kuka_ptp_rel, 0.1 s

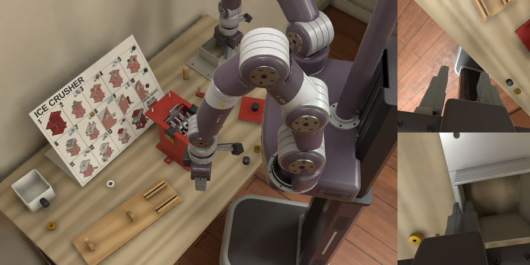R joints 44 48 28 97 2 8 -103, 309 -431 50, 0 1 -100, 84 -54 -1, 4. L joints 5 7 18 138 0 17 0, 291 210 243, 0 0 -100, 10 -100 0, 44. Torso joints 824. Base. Camera 186 820 1364, 10 -55 -83, -98 -18 0

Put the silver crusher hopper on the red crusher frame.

R: PTP_REL {A1 -0.08, A2 -2.36, A3 -0.24, A4 1.67, A5 -0.08, A6 0.91, A7 0.16}
R: GRIP(0.0)
L: PTP_REL {A1 0.05, A2 -0.05, A3 0.01, A4 0.06, A5 0.02, A6 -0.03, A7 -0.07}
